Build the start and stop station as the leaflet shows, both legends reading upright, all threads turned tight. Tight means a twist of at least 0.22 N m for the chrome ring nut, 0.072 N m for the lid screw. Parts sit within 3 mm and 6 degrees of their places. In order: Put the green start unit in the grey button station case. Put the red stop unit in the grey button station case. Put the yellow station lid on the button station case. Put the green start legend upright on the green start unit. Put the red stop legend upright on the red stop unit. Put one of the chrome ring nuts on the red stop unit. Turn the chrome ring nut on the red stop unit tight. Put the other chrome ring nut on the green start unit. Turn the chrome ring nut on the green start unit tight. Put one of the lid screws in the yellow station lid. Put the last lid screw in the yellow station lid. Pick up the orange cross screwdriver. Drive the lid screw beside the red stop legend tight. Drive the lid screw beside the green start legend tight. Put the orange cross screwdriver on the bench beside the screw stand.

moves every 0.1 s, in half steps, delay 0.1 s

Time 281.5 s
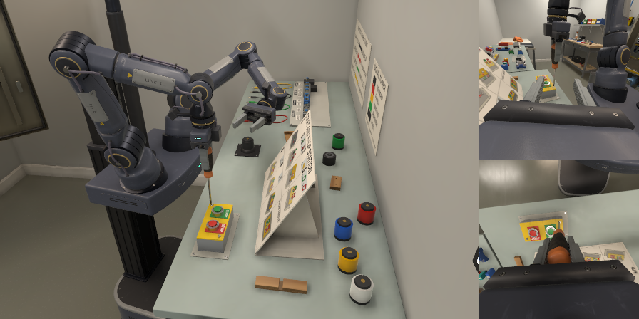C532 R470642471500600499508501600032e396558468 L496636517445508417416500555056e501609636

R500498500502390501500
R498498499502390501500
R497498501500390500500
R496500500501388498500
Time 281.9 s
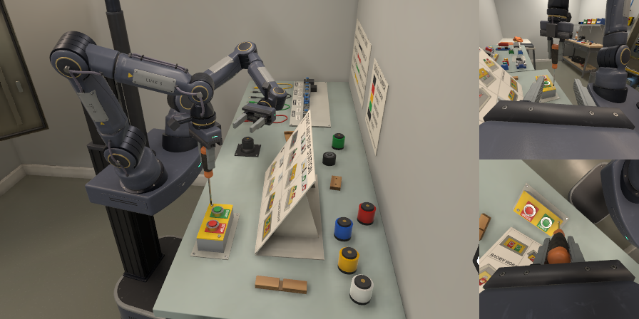C532 R471642471499600500436500577032e397558468 L496636517445508417416500555056e501609636

R496498500501390498500
R497498501500390500500
R498498499500390500500
R498500499500396500500
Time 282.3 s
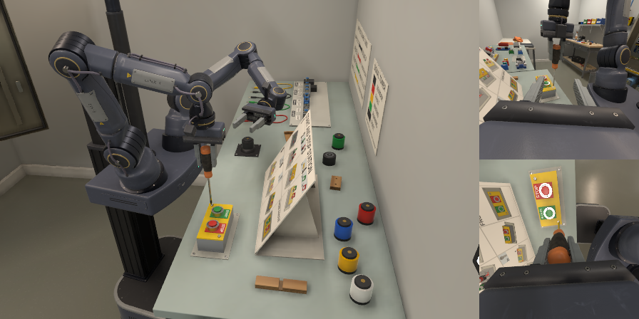C532 R470642471500600500400500508032e396558468 L496636517445508417416500555056e501609636

R496498500501436498500
R496498500501474498500
hold
hold
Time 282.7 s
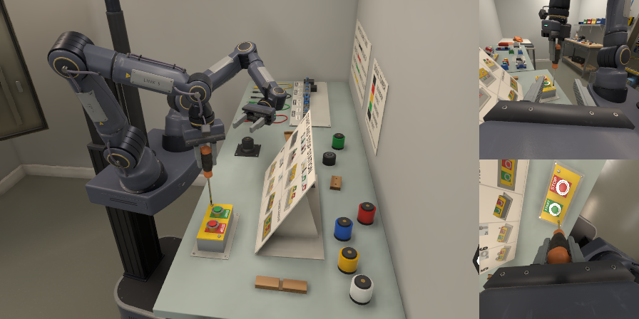C532 R470642471501600500405501469032e395558468 L496636517445508417416500555056e501609636

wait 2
R498502499
R500508500
R499512502
R497510501
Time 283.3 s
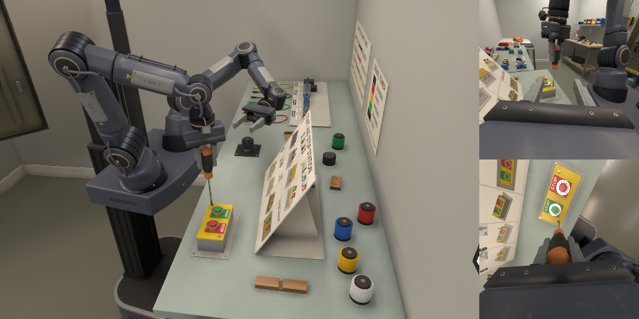C532 R470643471500600500405501469032e396558468 L496636517445508417416500555056e501609636

R498506504497522501500
R500506500499560502500
R497506501500588500500
R498504499500600500500
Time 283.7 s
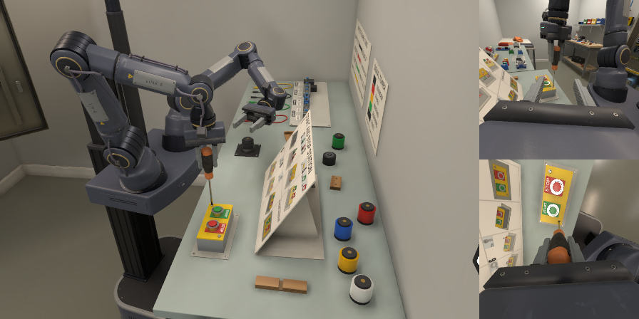C532 R471643471500600500400500495031e397558468 L496636517445508417416500555056e501609636

R495504502498600499500
R496504500500602500500
R496504500500600500500
R498504499501602503500
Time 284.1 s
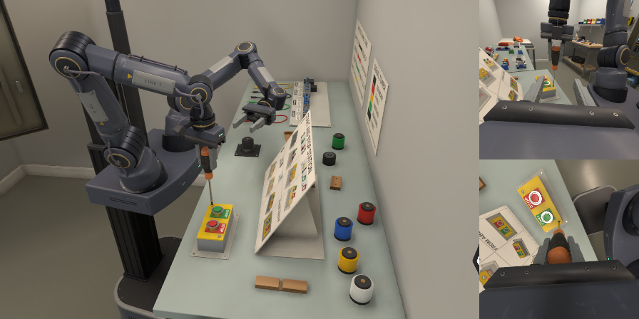C532 R471643471501600500421501562031e396558468 L496636517445508417416500555056e501609636

R498504499501600503500
R498504504499600502500
R498504504499600502500
R496504500502602501500
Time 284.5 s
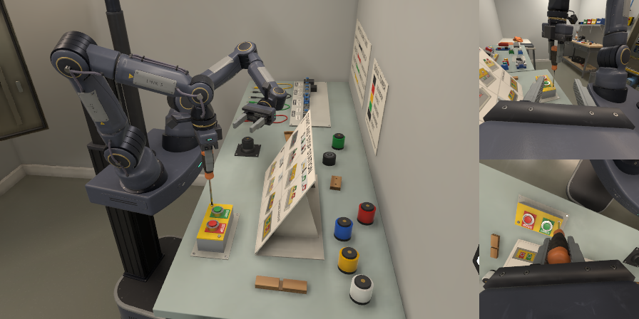C532 R471643471500600499480501598031e397558468 L496636517445508417416500555056e501609636

R497504501502602501500
R497504501502600501500
R497504501502602501500
R497506501502602501500
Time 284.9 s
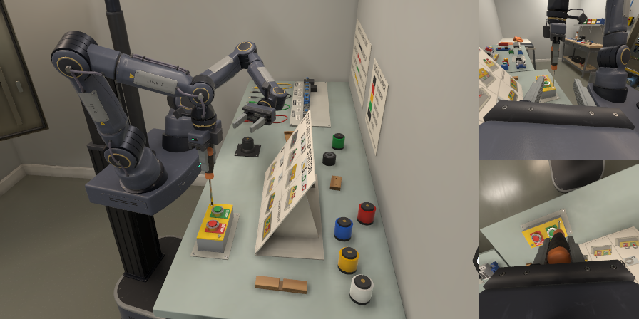C532 R471643471500600499549501587031e398558468 L496636517445508417416500555056e501609636

R497504501502602501500
R497504501502600501500
R496504500503600499500
R495504502501600498500
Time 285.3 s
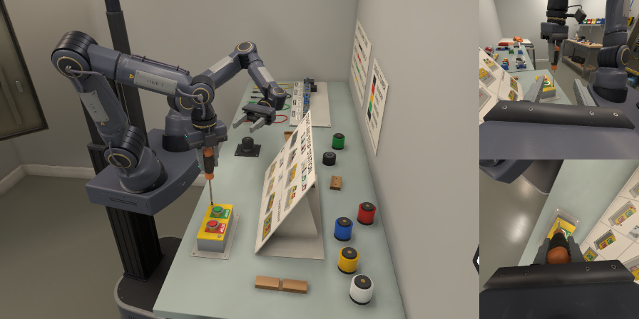C532 R471643470499600500594501534031e398558468 L496636517445508417416500555056e501609636

R498504504500602500500
R499504502502602501500
R497504501503602499500
R497504501501602498500
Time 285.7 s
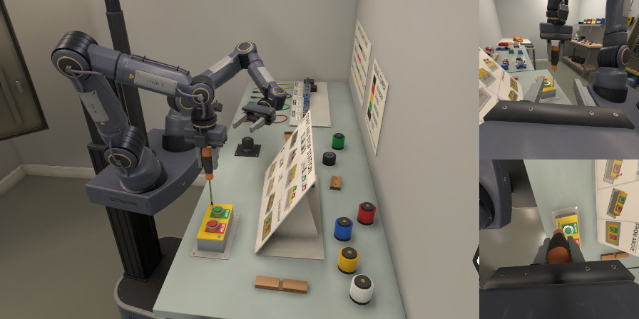C532 R471643470499600500593501464031e398558468 L496636517445508417416500555056e501609636

R497504501501600498500
R497504501501602498500
R497504501501592498500
R497504501501558498500
